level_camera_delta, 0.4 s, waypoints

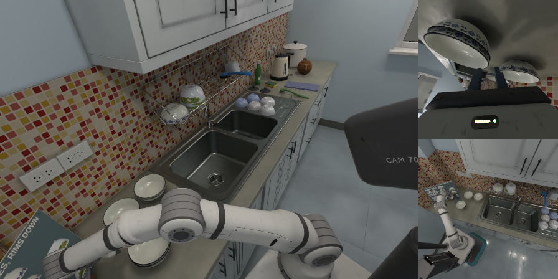R -364 713 395, 33 67 66, -94 32 14, 28. Base. Camera 1630, -5 59 80, 100 8 0

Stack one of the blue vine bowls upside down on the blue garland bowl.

R508522506500500501500 B500500500
